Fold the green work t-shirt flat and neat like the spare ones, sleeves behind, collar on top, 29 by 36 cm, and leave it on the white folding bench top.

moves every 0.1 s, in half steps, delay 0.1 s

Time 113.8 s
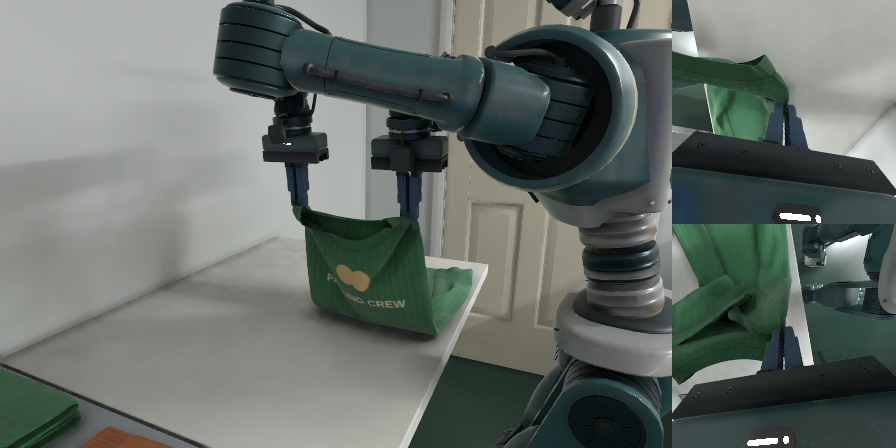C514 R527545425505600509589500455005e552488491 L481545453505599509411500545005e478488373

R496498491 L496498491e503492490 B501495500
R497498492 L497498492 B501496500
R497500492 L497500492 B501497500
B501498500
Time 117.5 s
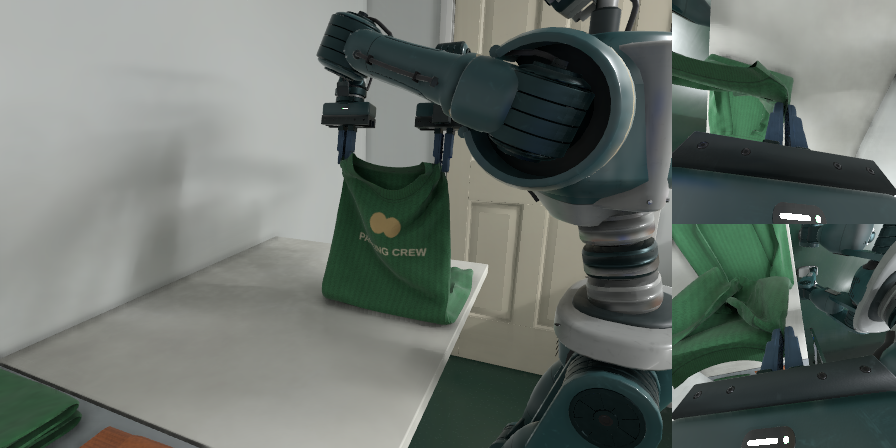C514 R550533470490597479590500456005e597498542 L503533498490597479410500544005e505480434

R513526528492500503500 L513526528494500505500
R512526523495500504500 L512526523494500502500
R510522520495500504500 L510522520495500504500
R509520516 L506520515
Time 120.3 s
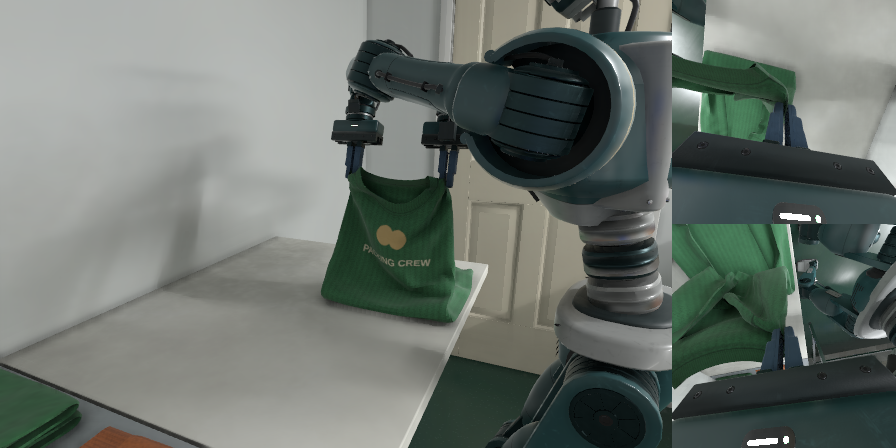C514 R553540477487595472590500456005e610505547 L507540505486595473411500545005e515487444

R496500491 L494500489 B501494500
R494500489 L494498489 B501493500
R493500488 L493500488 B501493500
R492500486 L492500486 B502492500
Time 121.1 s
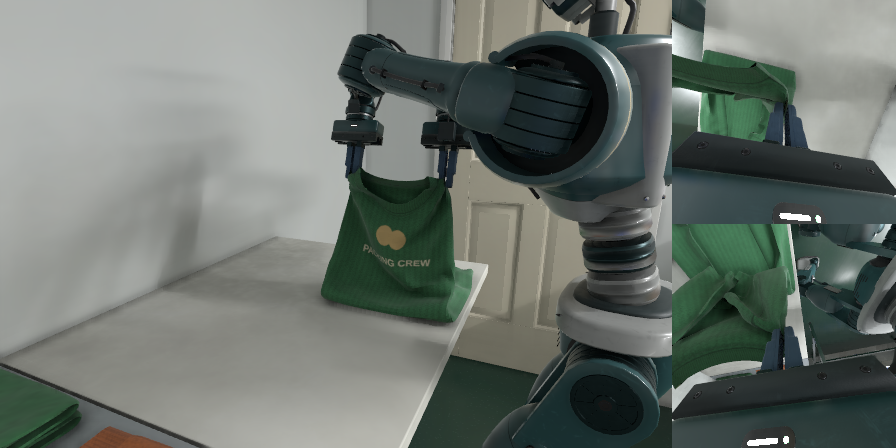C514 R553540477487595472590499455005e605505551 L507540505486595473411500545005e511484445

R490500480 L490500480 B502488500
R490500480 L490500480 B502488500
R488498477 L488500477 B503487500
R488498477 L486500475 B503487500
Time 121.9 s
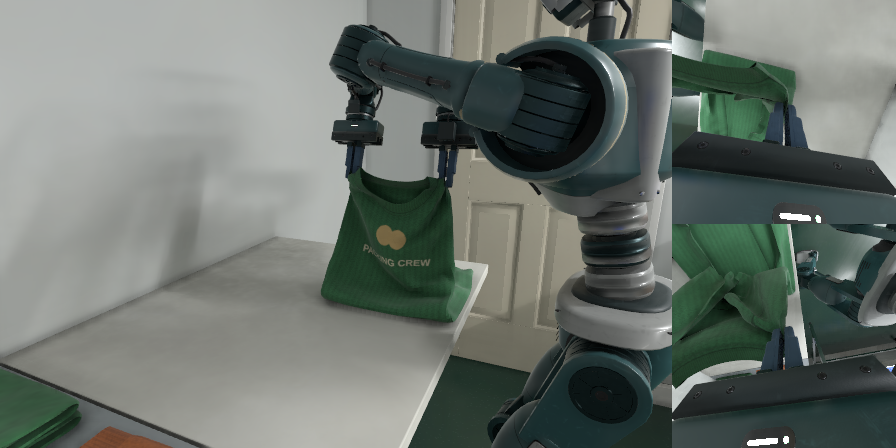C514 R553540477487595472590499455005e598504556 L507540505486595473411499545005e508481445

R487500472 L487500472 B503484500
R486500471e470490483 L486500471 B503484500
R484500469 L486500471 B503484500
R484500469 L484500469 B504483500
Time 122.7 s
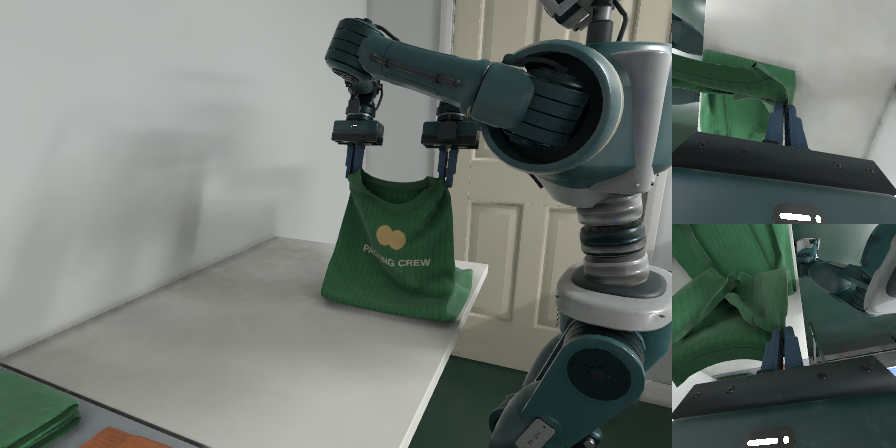C514 R553541478487595473589500455005e592502560 L507541505486595473411500545005e506478446

R484498469 L484500469499500498500 B504482500
R486500471 L484500469 B503483500
R484500469 L486500468 B503483500
R485500466 L486500468 B503483500
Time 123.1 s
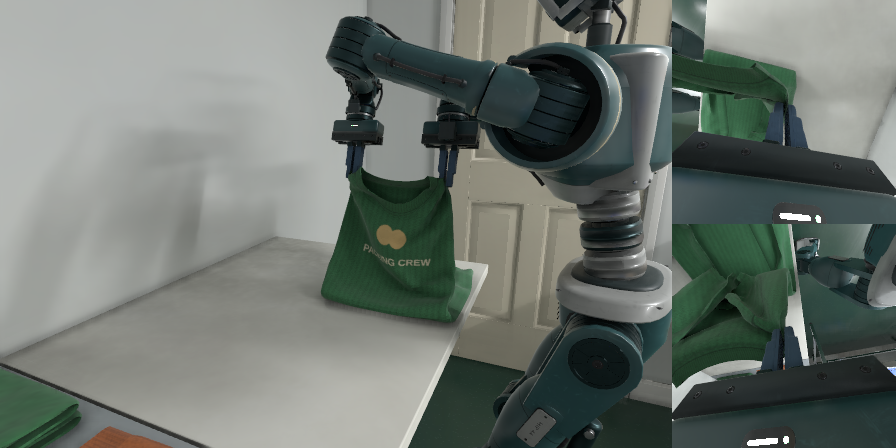C514 R554541478487595473589500455005e589501562 L507540505487595473411500545005e507478446

R484500469 L486500471 B504483500
R486500471 L484500469 B504483500
R486500471 L484500469 B503483500
R484498469 L484498469 B503483500
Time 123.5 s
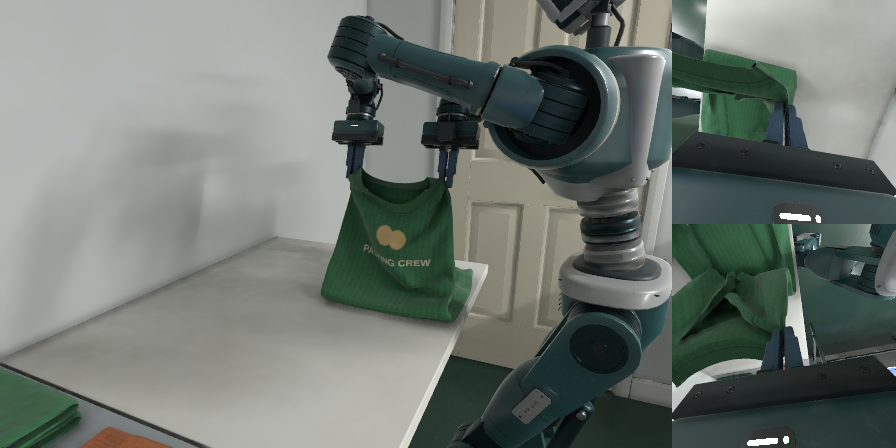C514 R554541478487595473589500455005e587500563 L507541505487595473411500545005e507477446

R486498471 L487498472 B503483500
R485500474 L487500472 B503484500
R485500474 L487500472 B503484500
R487500472 L487500472 B503485500
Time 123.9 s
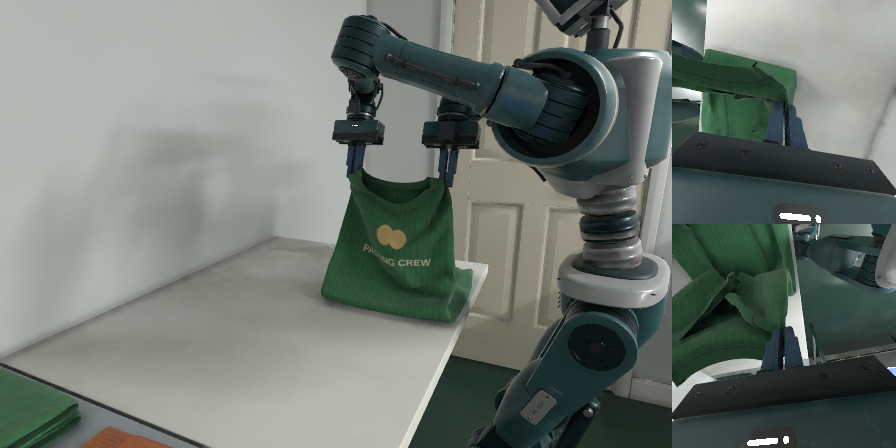C514 R554540478487595473589500455005e587500563 L507540506486595473411500545005e509477446

R487500472 L487500472 B503486500
R488500474 L488500474e500494477 B503486500
R489500476 L486500475 B503486500
R490500477 L489498478 B502487500
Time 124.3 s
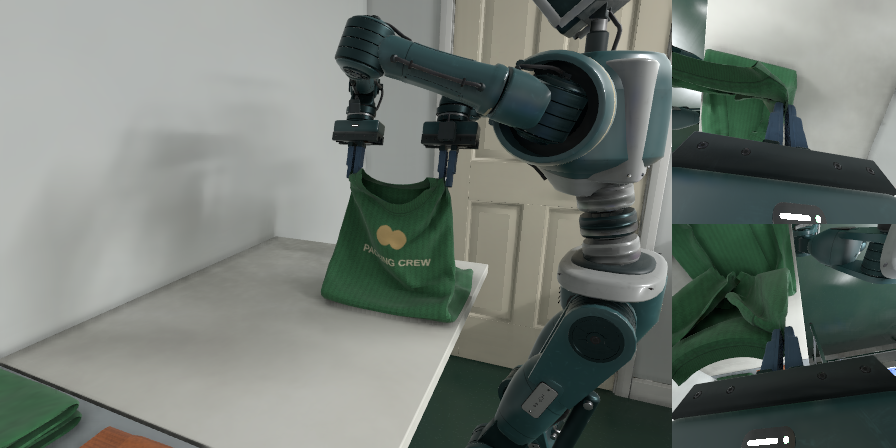C514 R554541478487595473589500455005e586500564 L507541505486595473411500545005e511477446

R489498478 L490498477 B502487500
R489500478 L490500477 B502488500
R490500480 L489500478 B502488500
R490500480 L490500483 B502489500
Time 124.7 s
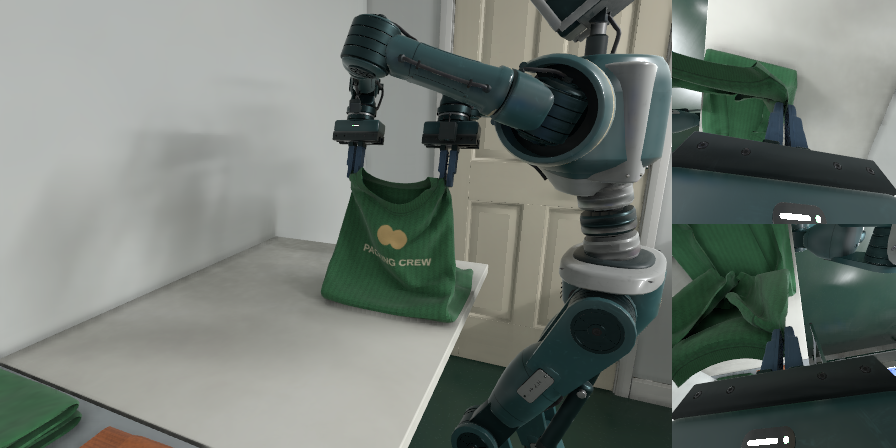C514 R554540478487595473590500455005e586499564 L508540506487595473411500545005e513477446

R491500482 L491500482 B502490500
R492500483 L492500483 B502491500
R491500484 L492500483 B502492500
R492500486 L495500486 B502492500
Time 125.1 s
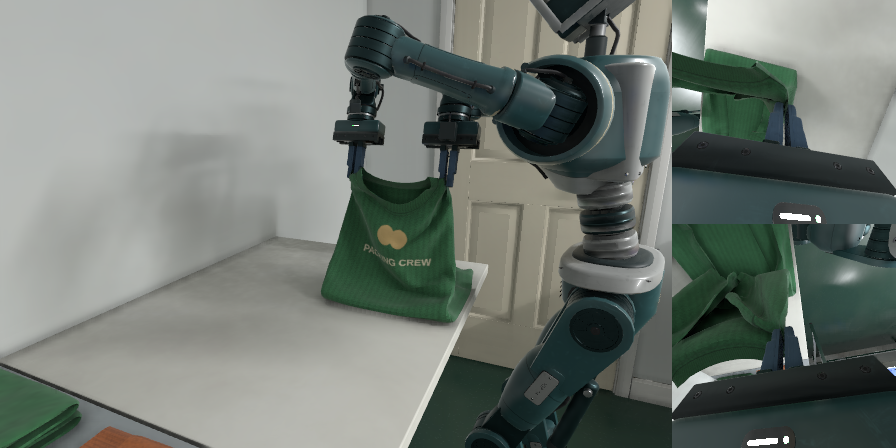C514 R554540478487595473589500455005e586499564 L507540506486595473411500545005e514478446

R493500488 L493500488 B501493500
R494500489 L494500489 B501494500
R496500491 L496498491 B501495500
R497500492 L496500491 B501495500
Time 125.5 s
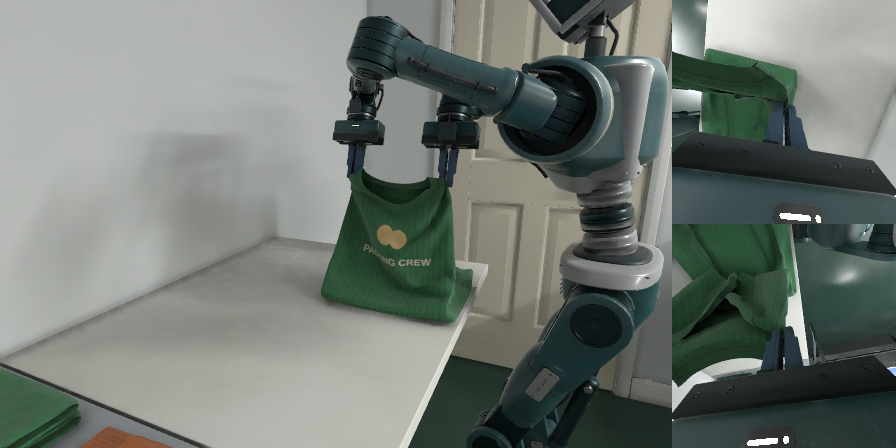C514 R554540478487595473590500455005e587499564 L508540506486595473411500545005e516478446

R498500494 L495500494 B501496500
R498500494 L499500496 B501497500
L498500497
hold
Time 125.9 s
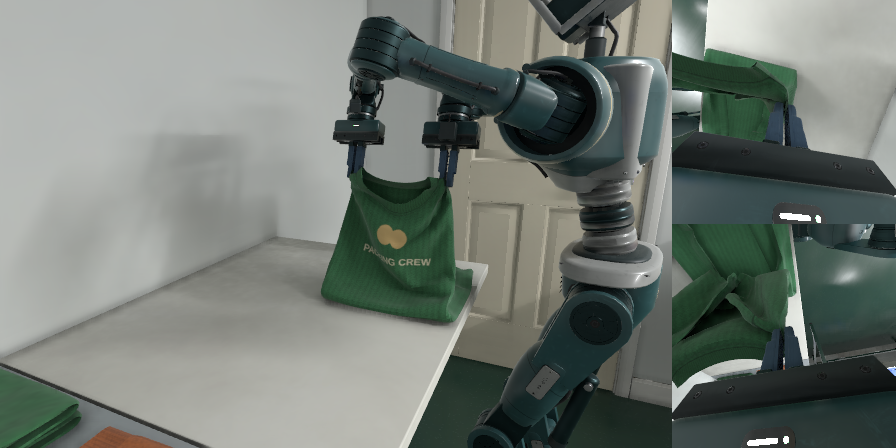C514 R554540479487595473589500455005e587499564 L508540506486595473411500545005e516478446

hold
hold
hold
hold
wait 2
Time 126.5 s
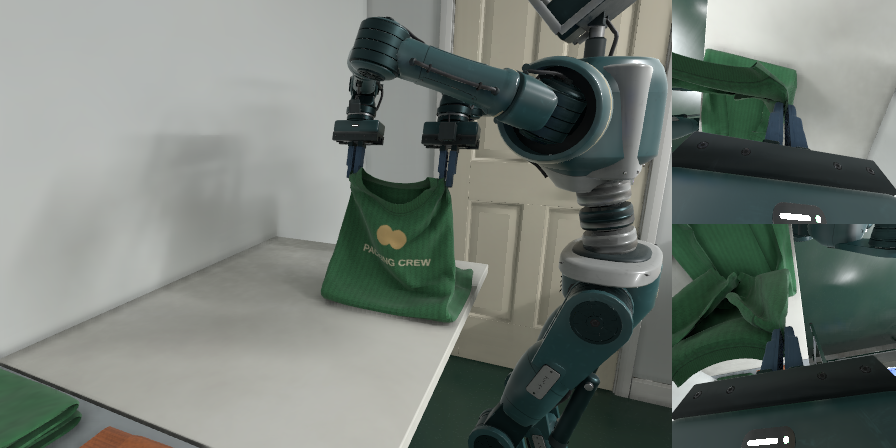C514 R554541478487595473589500455005e587499564 L507540506486595473411500545005e516478446

hold
R502506503498500501500 L502504503498500501500
R504510509495500504500 L504510509495500504500
R506514515492500503500 L505516514492500503500
R508518517492500503500 L508518517492500503500
R509522518491500504500 L509520518491500504500
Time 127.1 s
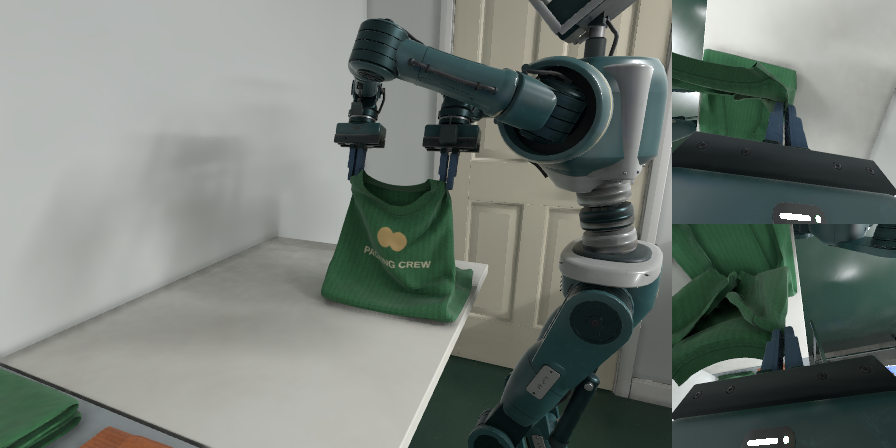C514 R555543481485594469589500455005e589502569 L508543508485594469411500545005e516479452

R512524519489498506500 L510522520489500506500
R512526523486498505500 L511526524488500507500
R514528525486500505500 L512528526488500507500
R513530528486500505500 L513530528488500507500
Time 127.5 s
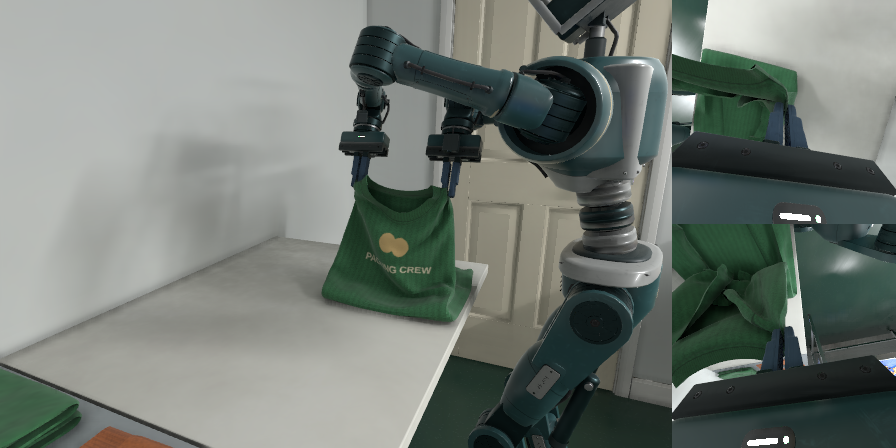C514 R557548485481590461590500456005e594508578 L510548512481590461410500545005e517480462

R513532528486500508500 L513532528486500508500
R514532529486500508500 L514532529485500506500
R516532528485500506500 L514532529485500506500
R516532528485500506500 L514532529486500508500
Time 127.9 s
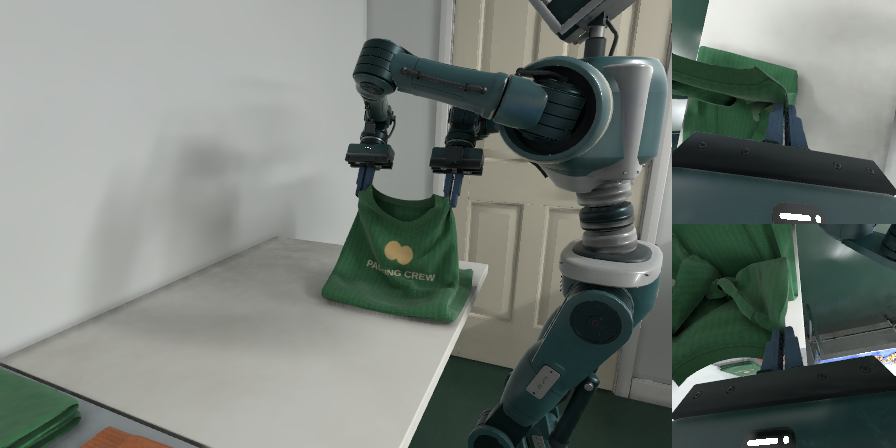C514 R560555491476585452590500455005e602517588 L513555518477585452410500544005e520485476

R515530526485500506500 L514532529488500507500
R515530526488500507500 L513530528488500507500
R513530528488500507500 L512528526488500507500
R514528525489498506500 L512526526488500507500
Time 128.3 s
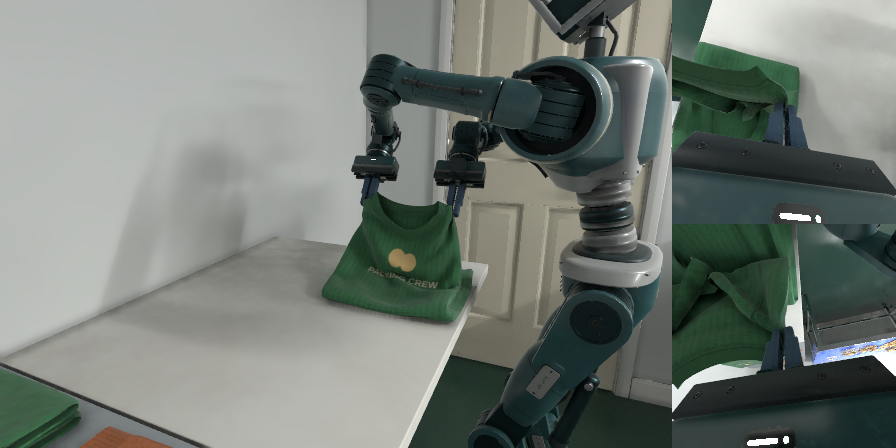C514 R563561497472578444590500455005e613525596 L516561524473578444410500544005e524491488

R512524523488500504500 L511524524489502506500
R510522520491500504500 L510522520491502504500
R508520517492500503500 L508520517492500503500
R508516514492500503500 L506516515494500505500
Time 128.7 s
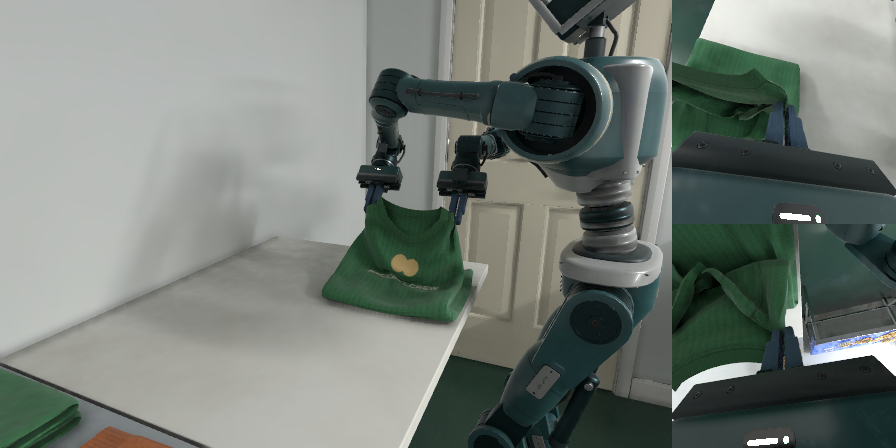C514 R565567502469572438590500456005e622530600 L519566529469572438410500544005e529496496

R506512511 L506512511495500504500
R503506508497500502500 L505506506
R500502503 L501502502
hold
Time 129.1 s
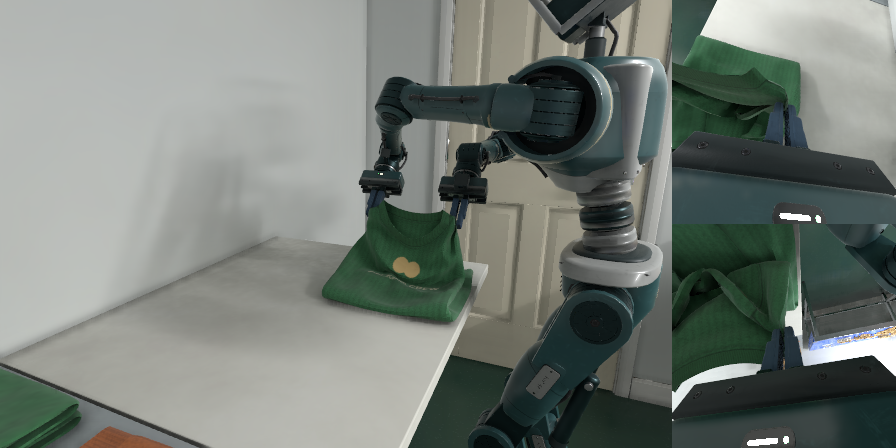C514 R566569504468570436590500455005e626531602 L520569531468570436410500544005e531498499

hold
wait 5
R500498497 L499498498
R499488488502500499500 L497488490502500499500
R496476481506500498500 L496476481503500498500
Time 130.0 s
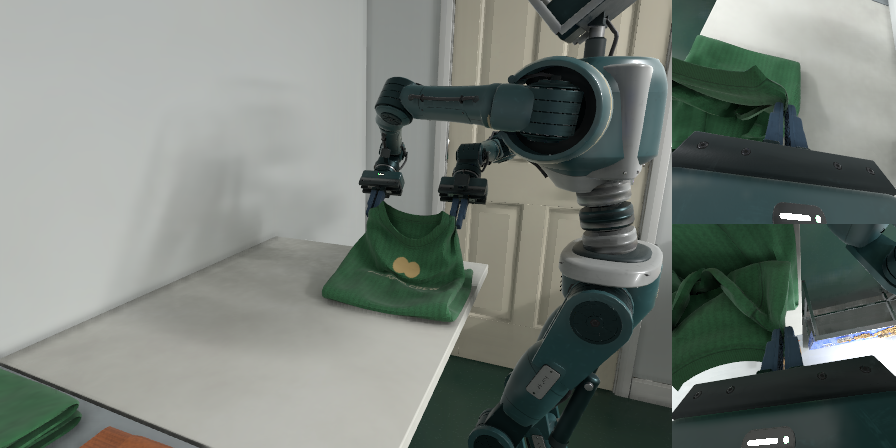C514 R566568503468570436589500455005e625531601 L520568531468570436410500544005e530497497

R495470476508500497500 L495470476505500496500
R494470475508500497500 L496470475508500497500
R495472476508500497500 L496470475508500497500
R495472476506500498500 L495472476506500495500
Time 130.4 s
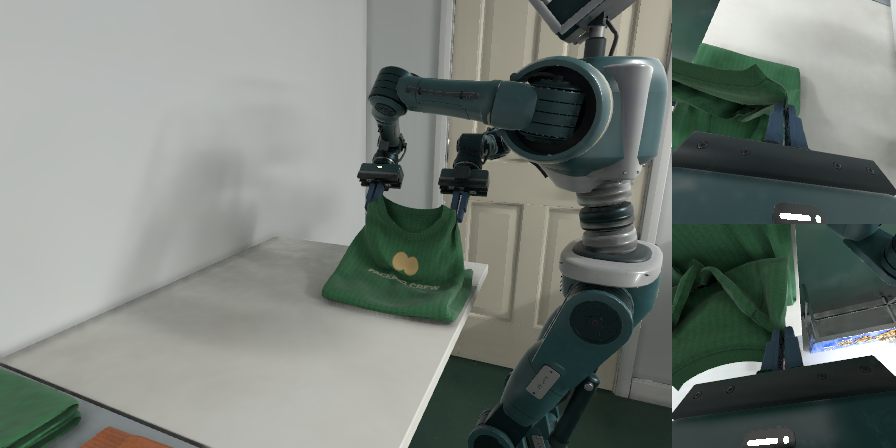C514 R565562498470574439589500455005e616527598 L519562526470574440410500544005e526491490

R495472476506500498500 L495472476505500496500
R496472475506500495500 L496472475506500498500
R496470475508498497500 L496472475508498497500e487472462
R496470475509498496500 L496470475509498496500e488470461
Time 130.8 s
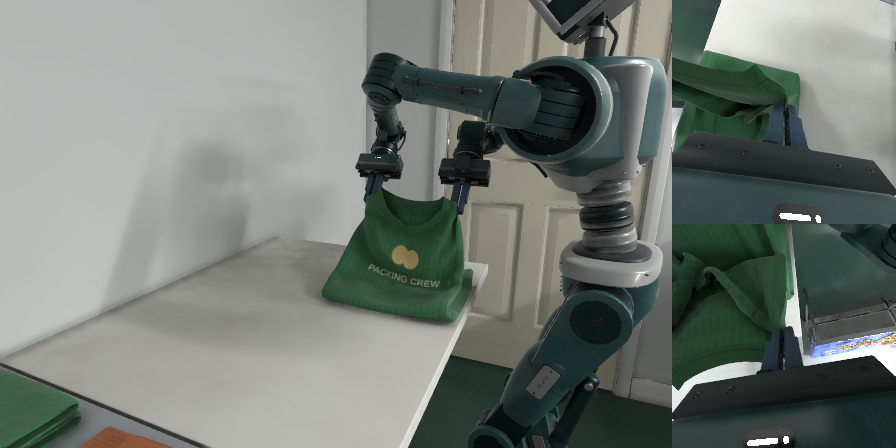C514 R564556493472577443590500455005e608522593 L518556520471577443411500545005e522485482

R495470474509500496500 L497470472509500496500
R496468471509500496500 L497468470509500496500
R496466471509500496500 L497468470511500494500
R497468472511500494500 L497468472510500493500
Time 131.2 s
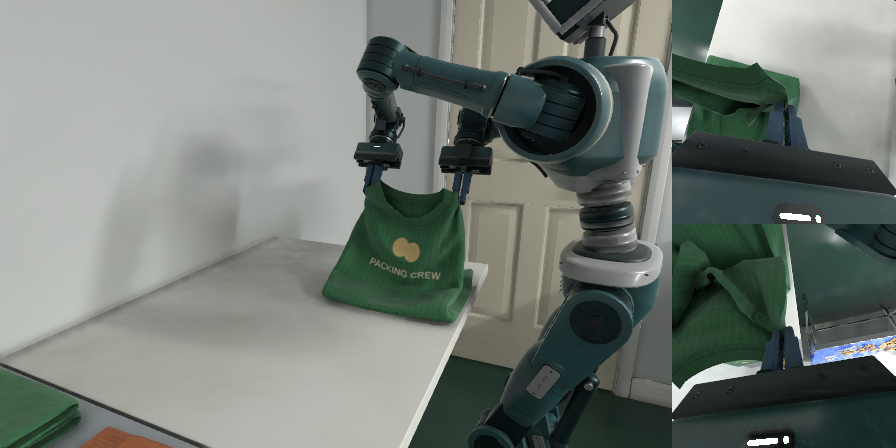C514 R564549487475582448590500456005e600515586 L517550514474582449410499544005e519480471

R496470475510500497500 L496470475508500494500
R497476480508500497500 L499476478508500497500
R498482484506500498500 L501482484506500498500
R500488490503500498500 L500488490503500498500
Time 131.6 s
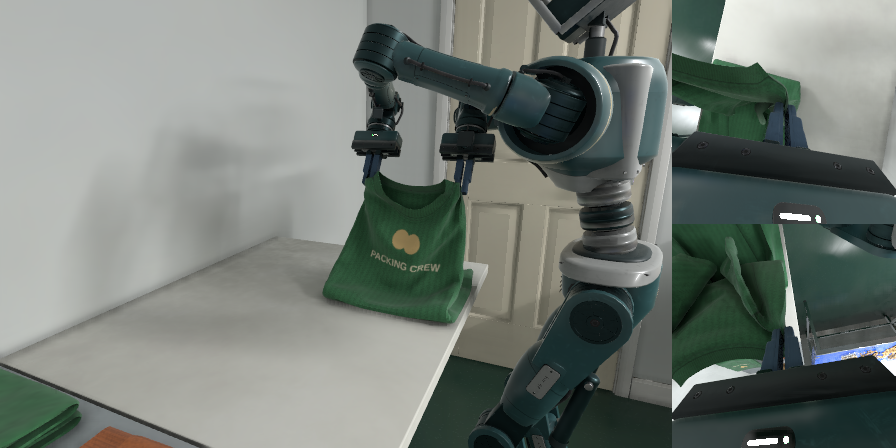C514 R563544482477586454590500456005e594509579 L516544509477586455410500545005e518477462

R503498498 L502498499
R505506504498500501500 L504508505497500500500
R508516511497500502500 L508516511494500502500
R510522517494500502500 L510522517492500503500
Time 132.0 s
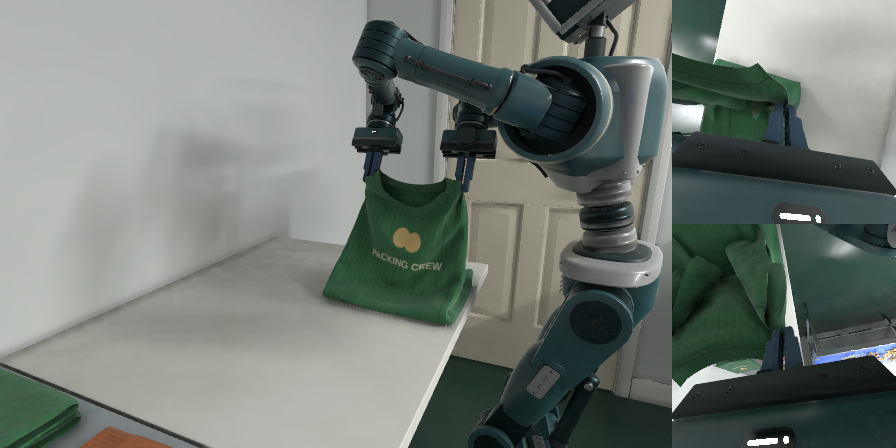C514 R564544482477586454590500456005e595510580 L517544509478586454410500544005e518477464

R511526522492500503500e526524535 L511526522494500505500
R514530525491500504500e533526540 L511530524492500506500
R515532524491500504500 L514532525491500504500
R515534524491498504500 L515532526491500504500
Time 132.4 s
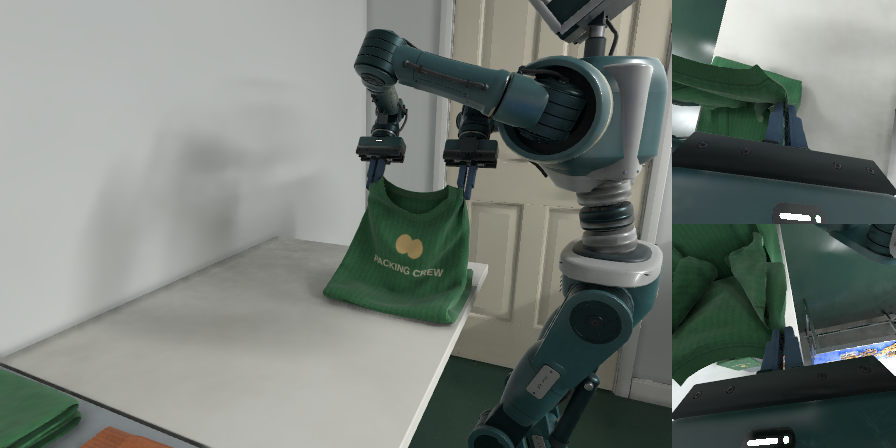C514 R566550487475583449589500455005e601516587 L519550514475582449410500544005e520481473

R514532525491498504500 L512532526491500504500
R512530526491500504500 L511530524492500503500
R511528524492500503500 L510528523494500505500
R511528522492500503500 L511528522494500505500
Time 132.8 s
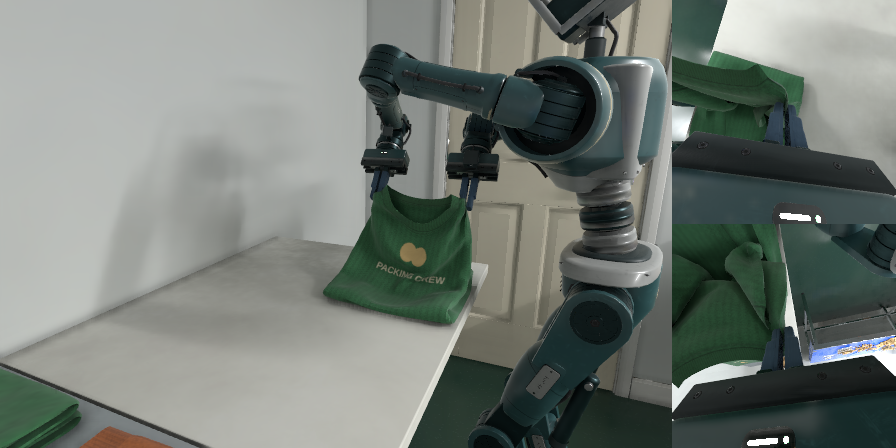C514 R569556492472578444590500456005e610523594 L522556519473578444410500544005e523486483

R511530522492500503500 L510528523492500503500
R510530523492500503500 L508530524492500503500
R511530524492500503500 L509530526494500505500
R509530526492500503500 L509530526494502505500
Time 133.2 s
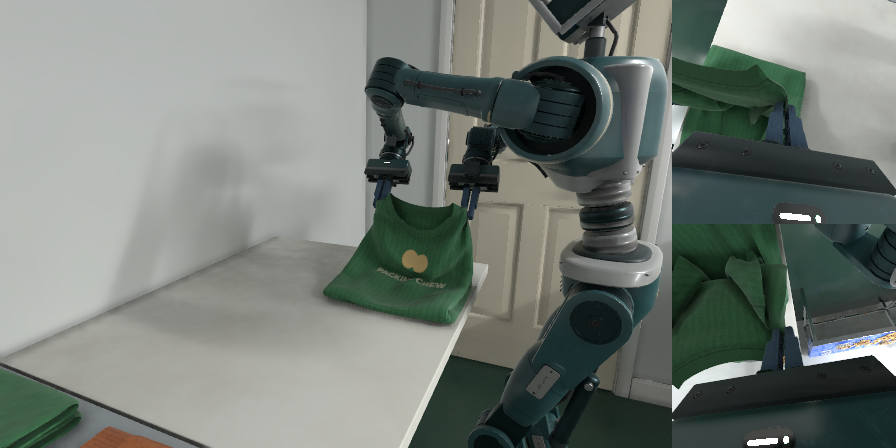C514 R571563497471574440590500456005e619528599 L524563524471574440410500544005e527492492

R509530526491500504500 L509530526492502503500
R510528523492500503500 L508528524492500503500
R506518515 L506518515
R501506504498500501500
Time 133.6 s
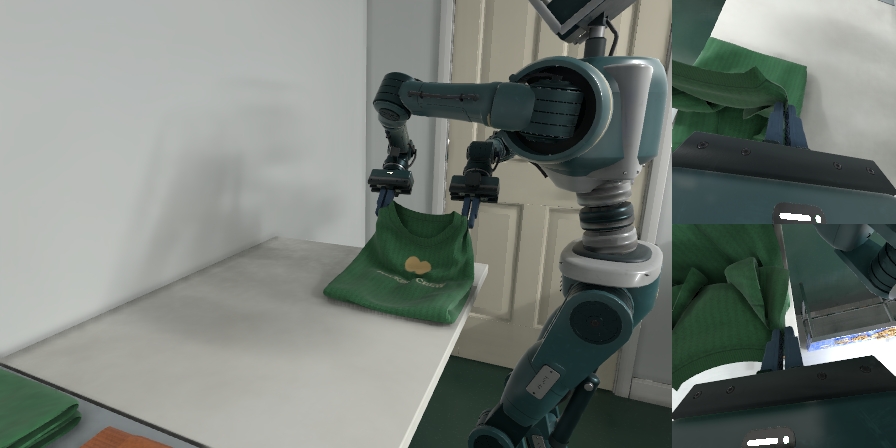C514 R573569502469570436590500456005e628532603 L526569529469570436410500544005e532497499

hold
hold
hold
hold
hold
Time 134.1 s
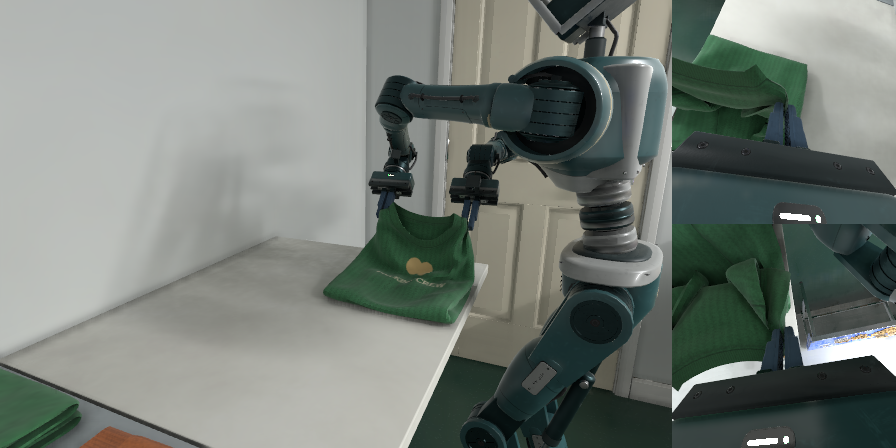C514 R573569502468570436590500456005e629532603 L526569530468570436410500544005e531497499

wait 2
L500500500498500501500
R499500498 L499500498
R498500497 L498502497 B500498500
R496500495 L495500494 B501497500
R497500492 L496500491 B501495500
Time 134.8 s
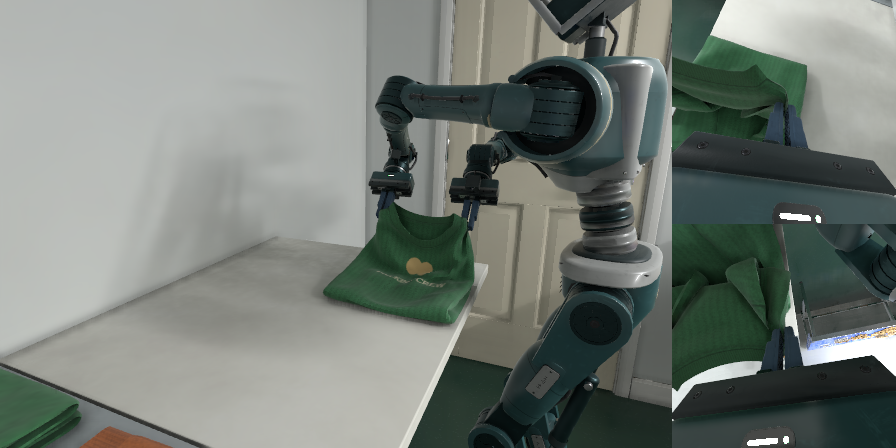C514 R573569502468570436590500456005e628532603 L526569529468570436410500544005e531497499

R494500489 L494500489 B501494500
R493500488 L493500488 B501493500
R492500486 L493500488 B501492500
R491500484 L491500484 B501491500
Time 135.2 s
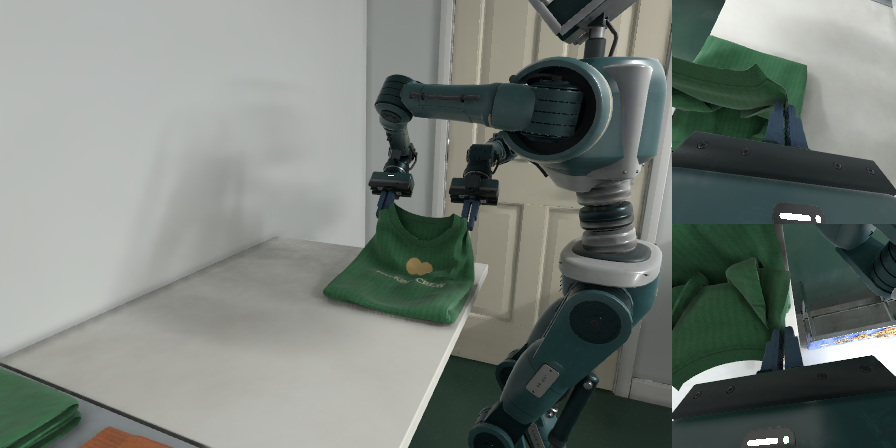C514 R573569502468570436590500456005e627533604 L526569529468569436410500544005e531497499

R491500482e479498488 L490500483 B502490500
R490500480 L490500480 B502489500
R487500480 L489500478 B502488500
R488500477 L488500477 B502487500
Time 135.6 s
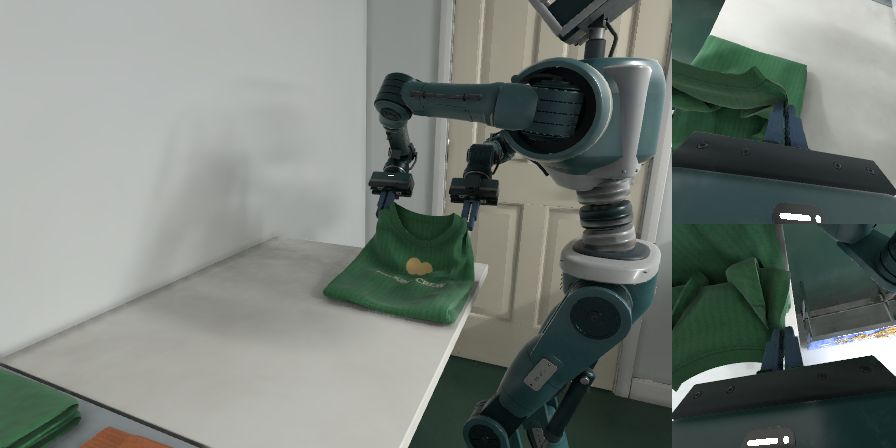C514 R573569502468570436590500456005e624533605 L526569529468570436410500544005e531495500

R488498474 L486500475 B502486500
R486500475 L486500475 B502486500
R485500474501500502500 L485498474 B502485500
R484500472 L484500472e489488478 B503484500
